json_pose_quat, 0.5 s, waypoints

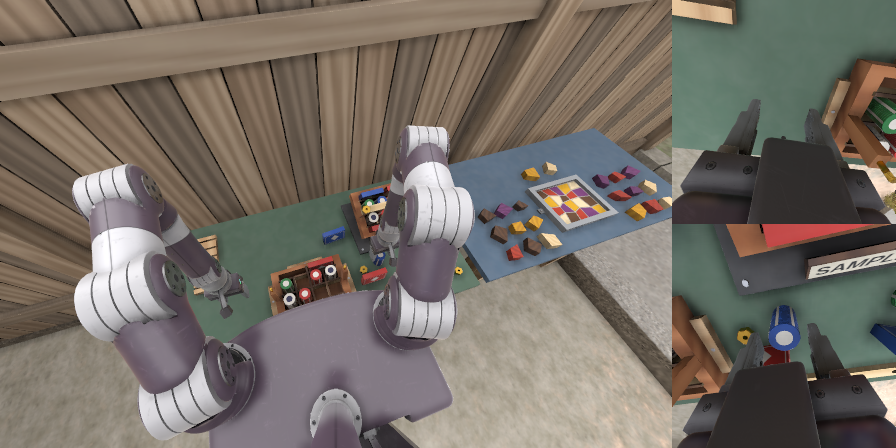R 315 -294 74, 1 0 -100, 1 -100 0, 57. L 313 223 100, 0 0 -100, -5 -100 0, 57. Base. Camera 8 -21 904, 50 -16 -85, -31 -95 0
{"right": {"position": [0.315, -0.294, 0.074], "rotation": [0.000, -1.000, -0.003, -0.003], "gripper": 0.057}, "left": {"position": [0.313, 0.223, 0.100], "rotation": [0.002, 1.000, -0.024, -0.002], "gripper": 0.057}, "base": [0.000, 0.000, 0.000]}

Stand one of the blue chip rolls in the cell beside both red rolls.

{"right": {"position": [0.316, -0.295, 0.055], "rotation": [0.000, -1.000, -0.003, -0.004], "gripper": 0.034}}
